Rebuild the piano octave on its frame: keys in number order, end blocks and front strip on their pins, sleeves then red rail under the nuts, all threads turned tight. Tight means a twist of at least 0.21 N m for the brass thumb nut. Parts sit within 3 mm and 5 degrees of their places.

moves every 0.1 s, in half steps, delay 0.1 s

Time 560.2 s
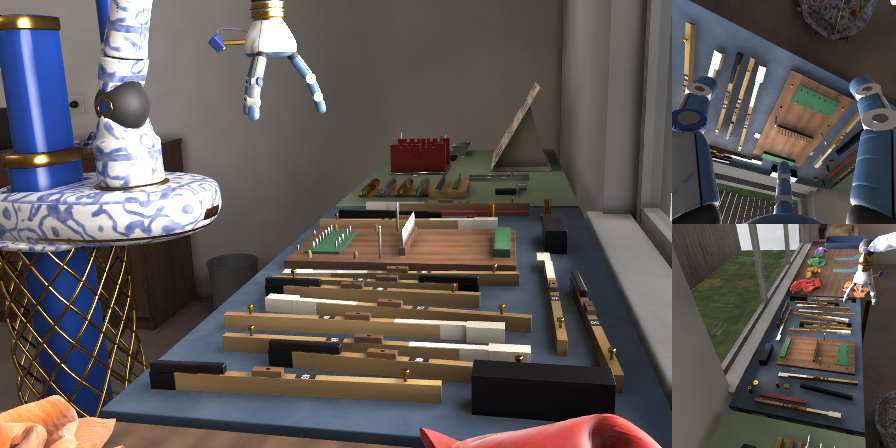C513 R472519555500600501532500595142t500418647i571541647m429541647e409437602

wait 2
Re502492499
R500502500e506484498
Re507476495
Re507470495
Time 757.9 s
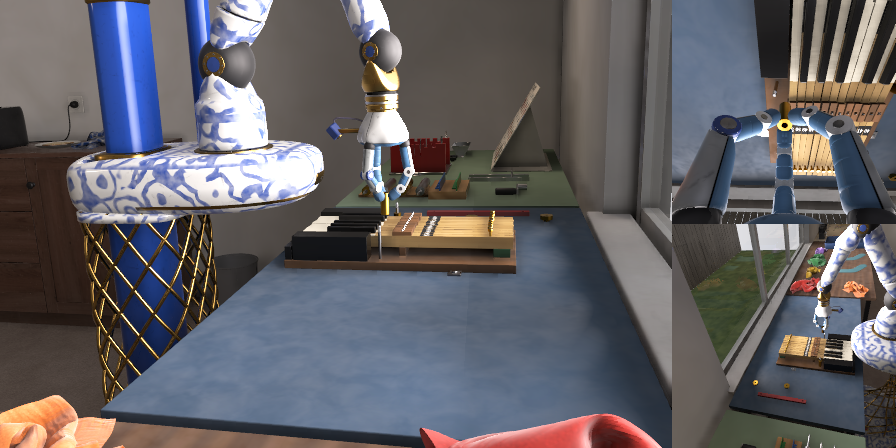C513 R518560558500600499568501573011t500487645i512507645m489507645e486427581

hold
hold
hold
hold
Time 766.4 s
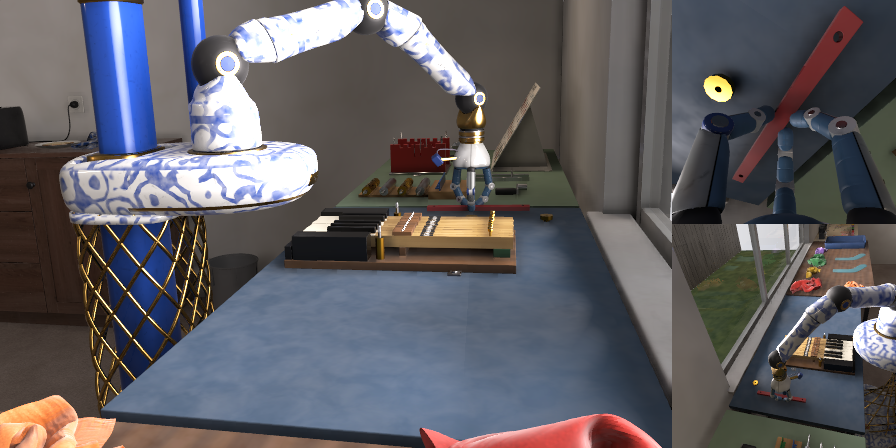C513 R576586655499600501522499597017t500480646i511510644m488509644e517476630

R495400493500504500500
R487402484501512502500
R471430462501526502500
R455462439499540503500
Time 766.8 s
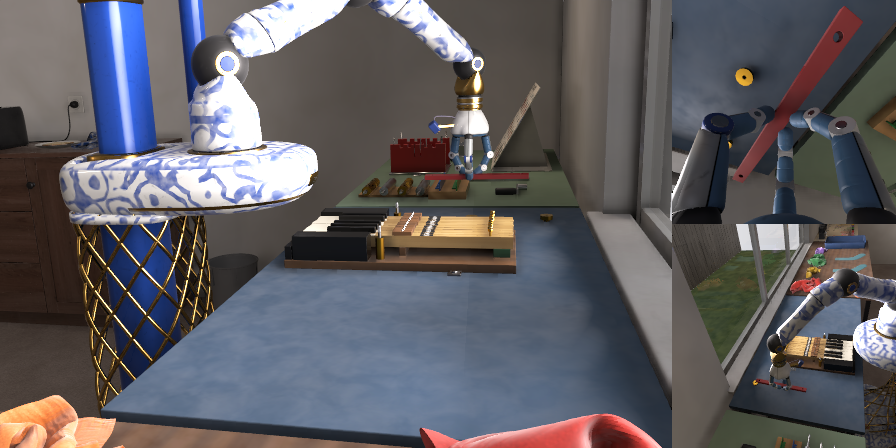C513 R574566652499600501528499596017t500480646i511510644m488509643e512461627

R439484417499552503500i497494498m503495499
R430494404500560504500
R425498397498564505500
R425500399498566505500
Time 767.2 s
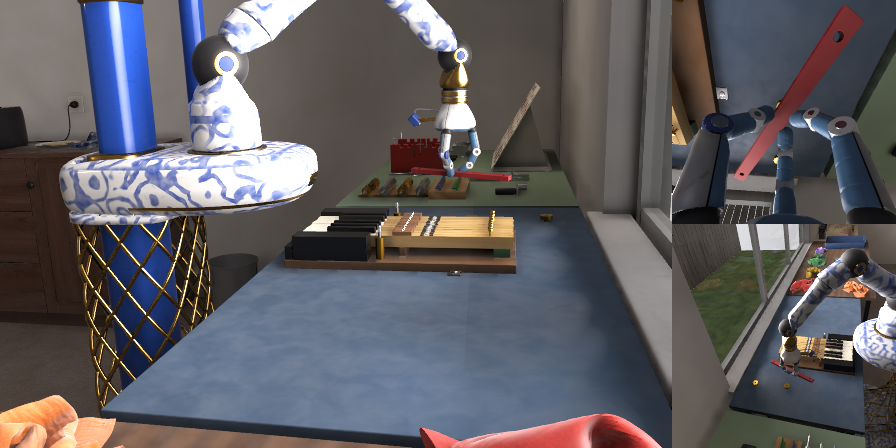C513 R562563634498600502562500578017t500480646i511509644m488509644e505447621

R425500399498566505500e468460476
R425500397498566505500
R424500400497566503500
R425500399495566504500
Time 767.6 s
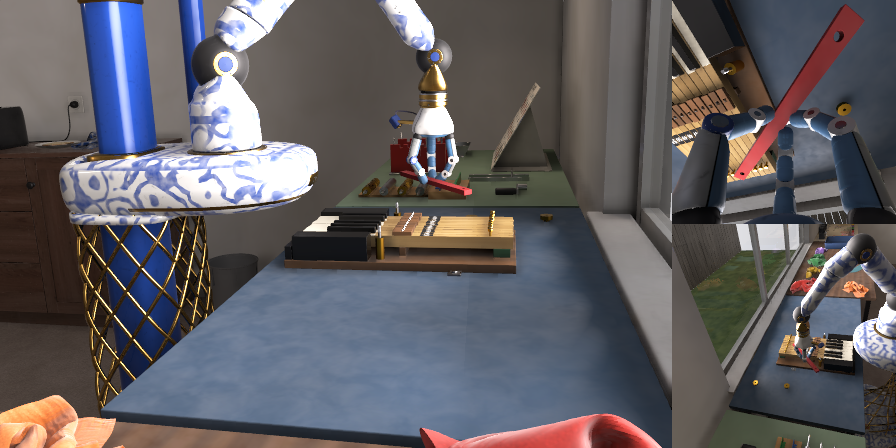C513 R546563613496600502591503540017t500480646i511509644m488509644e498438615

R425500399496564506500t500509497i498493498
R427500403496562506500
R436506414497556503500
R447512431497546503500i496496497m503496497
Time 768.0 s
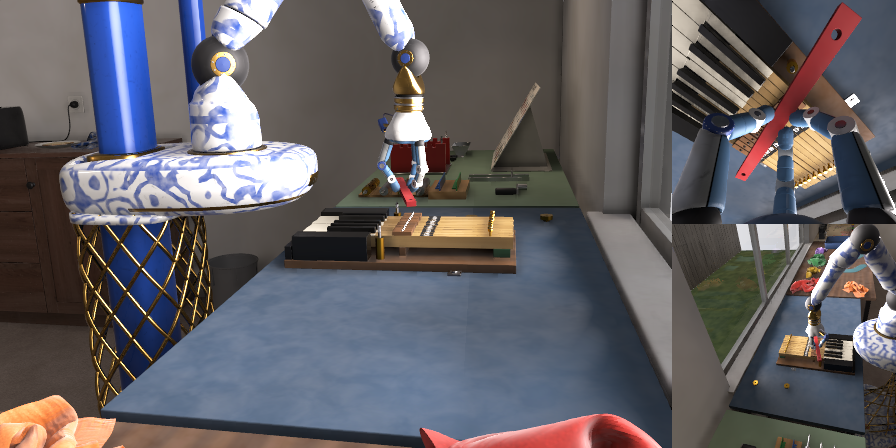C513 R531564592494600502600506495017t500479647i511509644m488509644e494432607

R466526454497530503500
R481534475496514502500
R494524490498504501500
hold
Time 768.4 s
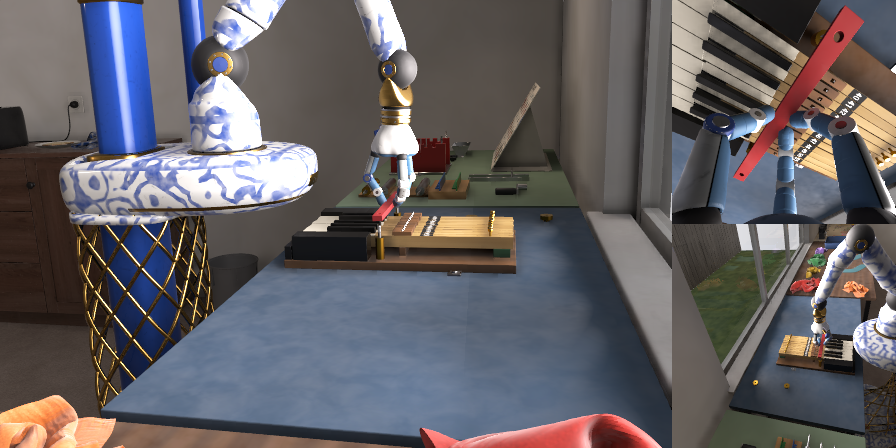C513 R524569584493600501597507476016t500480646i510510644m489509643e496434602

hold
hold
hold
R501502502501500508500
R501504502504498514500
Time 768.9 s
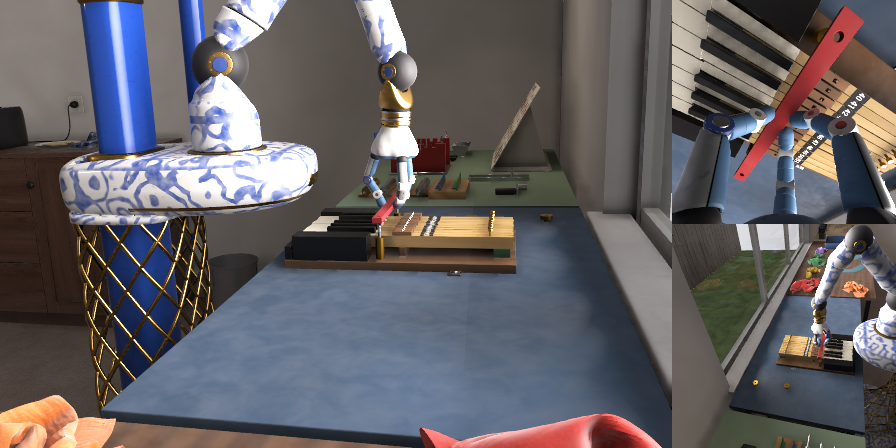C513 R524569584493600501597507476016t500480646i510510644m489509643e497434601

R503510501503498512500
R500512500503498507500
R500512500t500508496i498494498
R500510500
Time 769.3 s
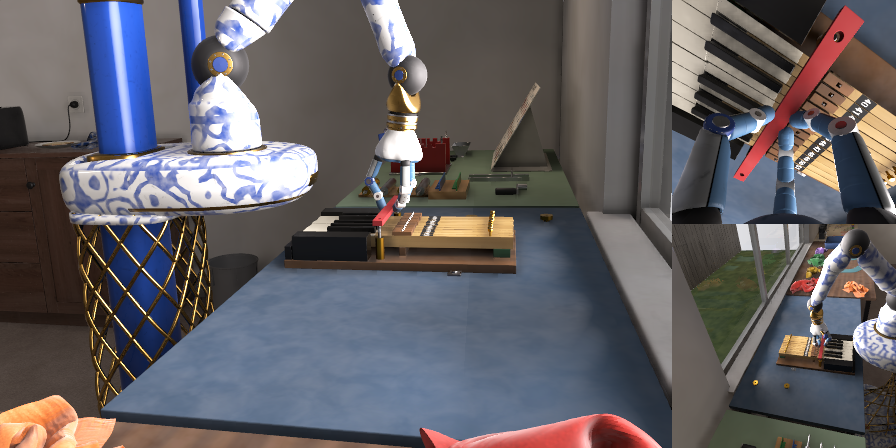C513 R524571584485599503596515478016t500480646i510510644m489509643e500438602

R500508500
R500508500
hold
R500502500
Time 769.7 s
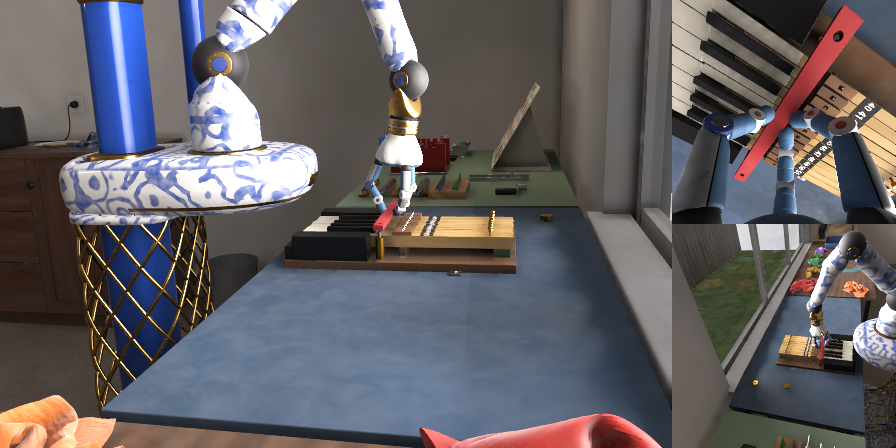C513 R524573584485599504596515478016t500480646i510509644m489509643e502439601

hold
hold
R500504500499500498500
R498508501
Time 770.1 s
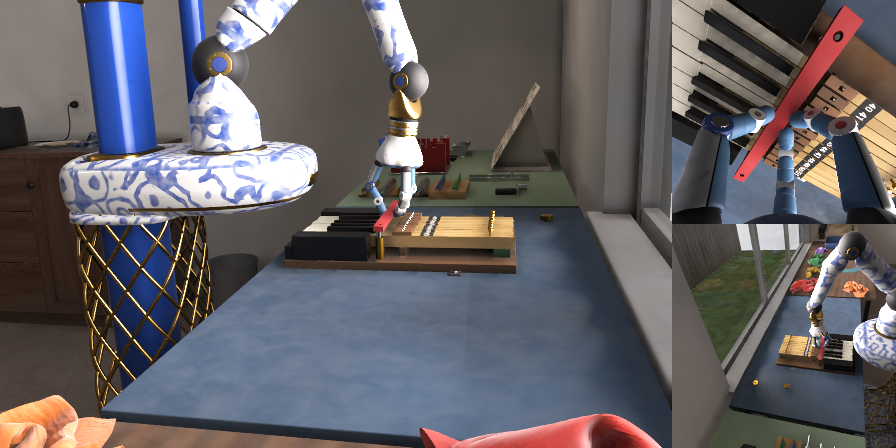C513 R525574584485599504596515478016t500480646i510509644m489509643e502439601

R497510499501500497500
R499508498t500506498i498495499m502496499
Rt500502500i500498500m501499500
Rt500499500i501500500m499500500
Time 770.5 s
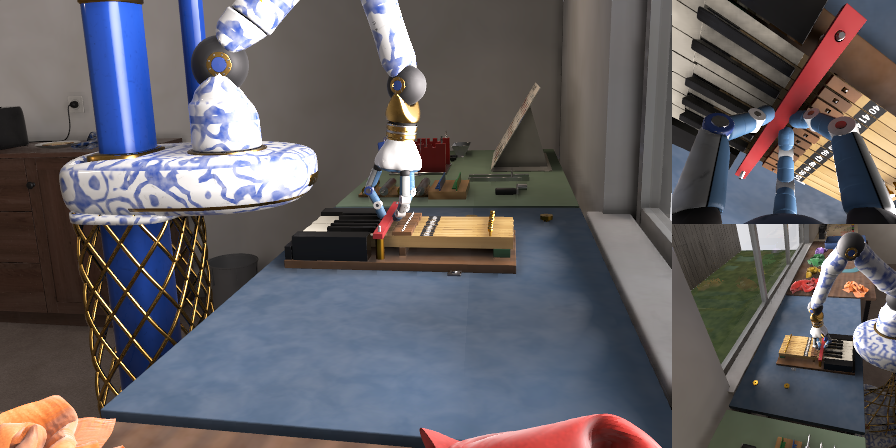C513 R524576584487599504597514478016t500480646i510509644m489509643e503440600

R500498500t500499500i501501500m499501500
R500498500t500498499i502501500m498501500
R500496500t500498499i503501500m497501500
Rt500497499i504502500m497501500
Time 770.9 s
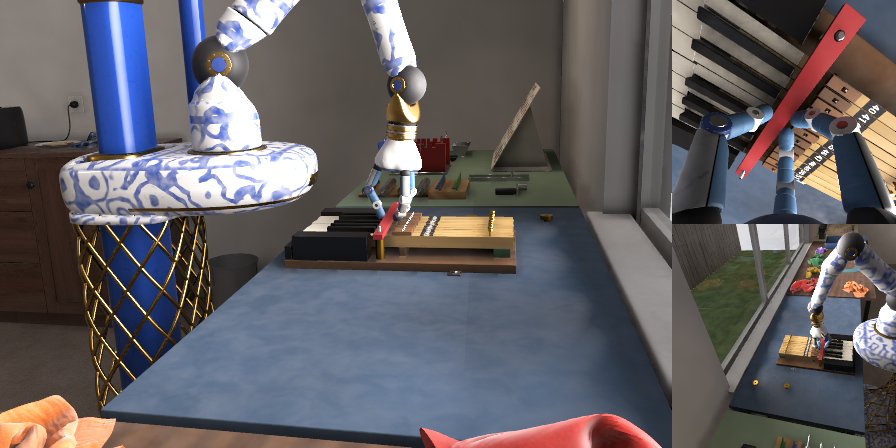C513 R524575584487599504597514478020t500477646i511510644m488510644e503440600

R500498500t500498500i503501500
Ri505502501m496501501
Ri506501502m495501502
Ri506501502m494502502
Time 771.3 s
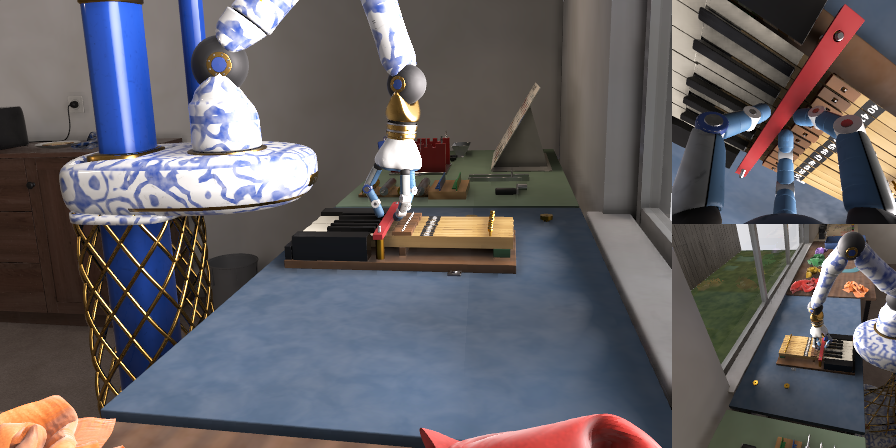C513 R524575584487599504597514478027t500475646i516512644m484511644e502440600

R500498500t500502500i502499502m498500502
R500486500t500507500i496496501m504496501
R500474504499500498500t500509501i495496501m505496501
R499476518t500503499i496497498m503497498
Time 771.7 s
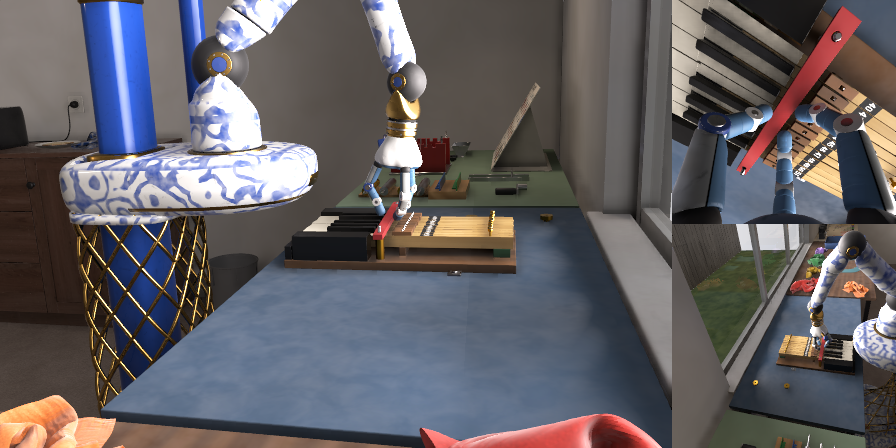C513 R524573584487599504597514478026t500479646i518511646m482511646e502439600

R500488530499500498500t500501500i499499500m501500500
R501496539501500497500t500504500i497498500m503498500
R502498542500500496500t500503500i498499500m502499500e492496527
R502498542t500501501i500500501m500500501
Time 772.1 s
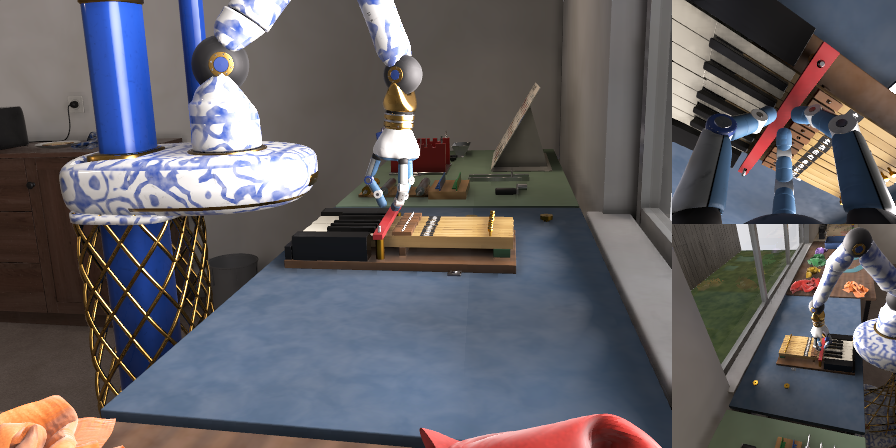C513 R524571591489599504597512478018t500483646i515508646m485509646e498436604

R502500540499500498500t500501500i499500500m500500501
R502504530499502498500t500504498i496498498m504498498
R500510520t500502500i498499500m502499500
R500512511t500502499i498499499m503498499
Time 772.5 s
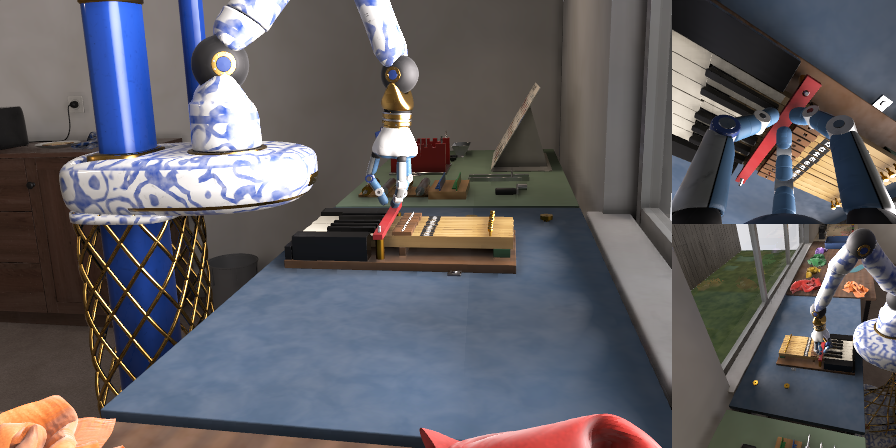C513 R525571598491600503597510477012t500486646i512507645m487507646e497436609

R500512504t500503499i496497498m505497498
R498514501t500500501i501501501m500501500
R498516501t500502499i498499500m503499499
Rt500505498i496498499m505498498
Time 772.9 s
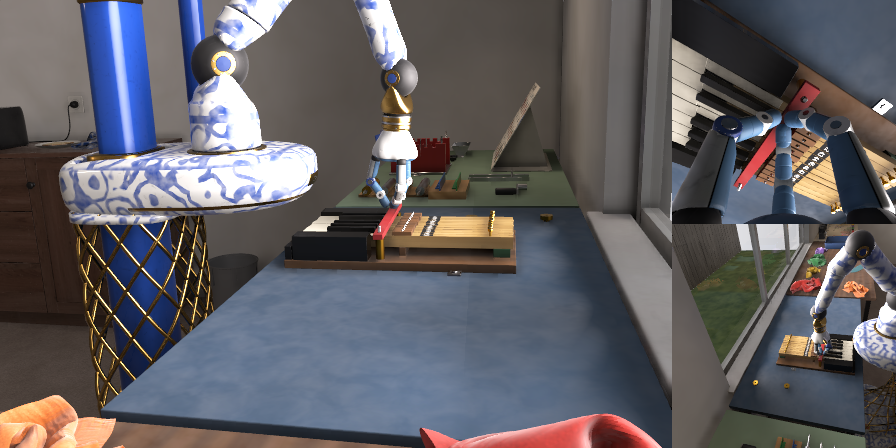C513 R525573599491600503597509477005t500488646i508504643m491504643e498437610

Rt500507497i495497498m507497498
hold
Rt500495503i506504504m495504504
hold
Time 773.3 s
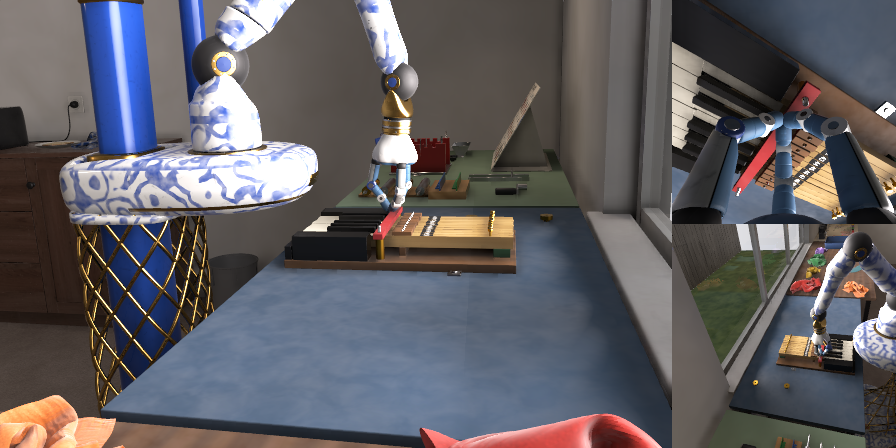C513 R525574599491600503597510477000t500491644i507503643m493503643e499438610

Rt500495502
R502500499m496502502
R502500499m496502502
Ri503502502
Ri504502502m496502502
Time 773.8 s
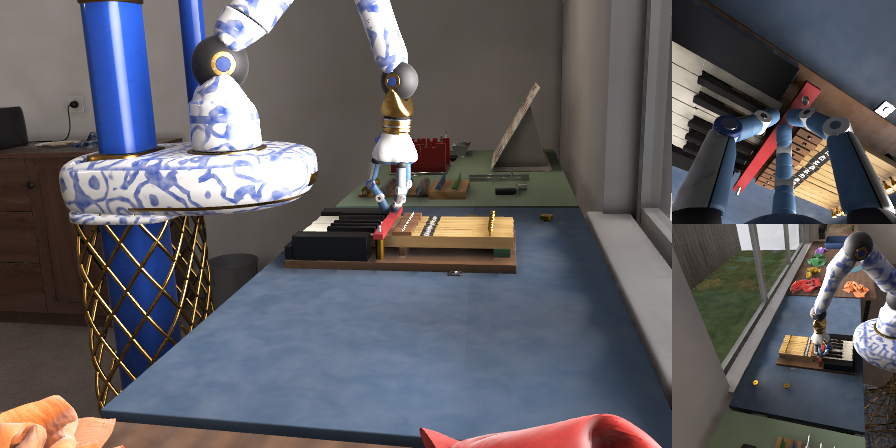C513 R525574599491600503597510477009t500486647i510506646m490506646e499438610

Rm496502502
Rm496502502
Ri504502502
Rm496502502
hold
hold
Rm496503501
Ri503502501
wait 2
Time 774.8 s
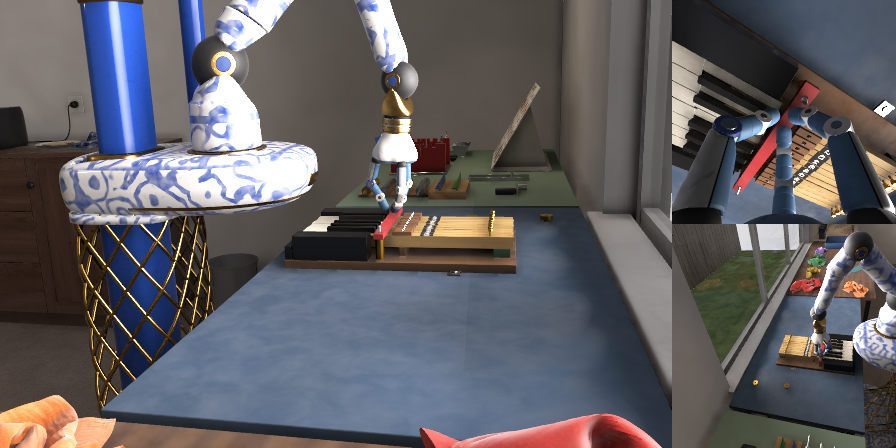C513 R525574599491600503597509477013t500486647i512507647m487507646e499437610

R500482500t500496500i508504502m493504502
R503462501502496499500t500490500i514508501m487508501
R510456509501486497500t500486500i513507500m488507500
R523464519501472497500i508504499m493504499
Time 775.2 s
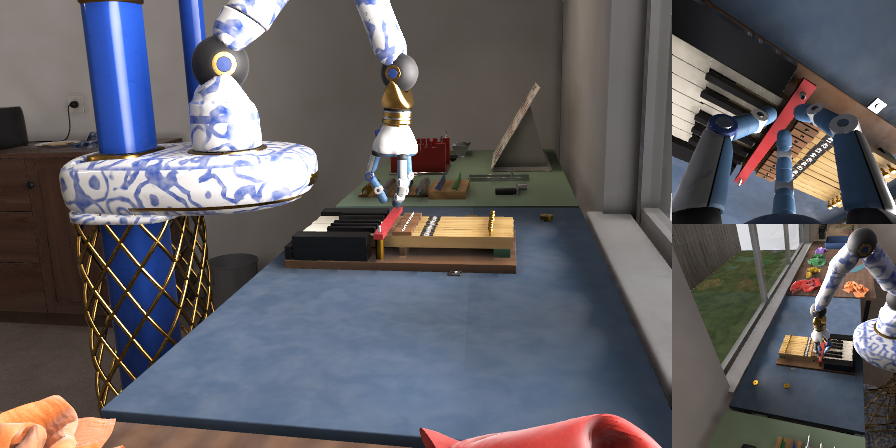C513 R525569599492600503597509479029t500480647i521512648m479512648e496435610

R544478534501454497500i503502499
R560492544503438497500
R567500552505428496500
R570500553504424494500
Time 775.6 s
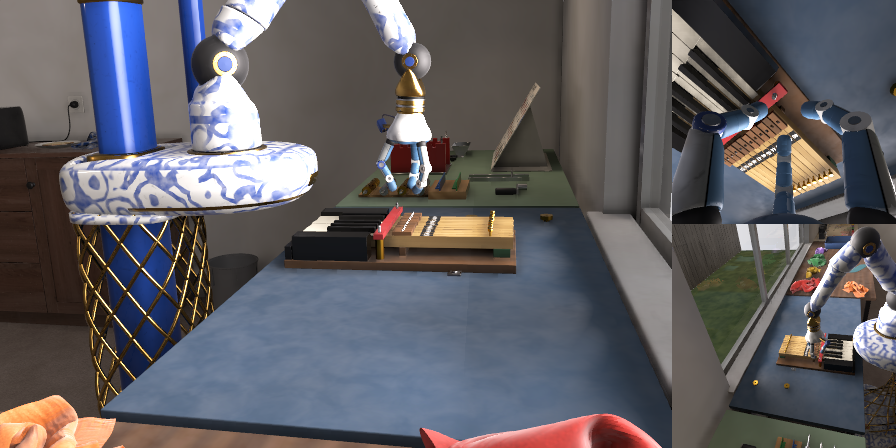C513 R535565607493600502599507516042t500471647i526515647m475515647e495434612

R572500554504422494500
R571500555502422495500
R571500555502424495500e528530514
R571500555502424495500
